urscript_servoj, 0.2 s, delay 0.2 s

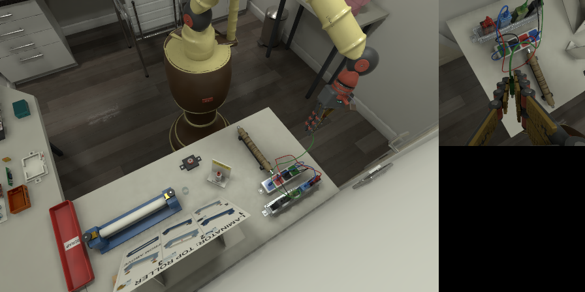R joints -32 27 19 74 -21 61 -129, 648 292 1059, 17 -26 -95, -16 -96 23, 8. Torso joints 243. Base. Camera 980 -206 1757, -44 17 -88, 29 96 4
servoj([-0.5639, 0.4687, 0.3343, 1.2938, -0.3586, 1.0642, -2.2539])
rq_move(240)
set_torso([0.243])
set_base([0.000, 0.000, 0.0000])

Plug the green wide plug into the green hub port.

servoj([-0.5617, 0.4633, 0.3357, 1.2987, -0.3579, 1.0605, -2.2556])
rq_move(255)
set_base([0.016, 0.072, -0.0183])
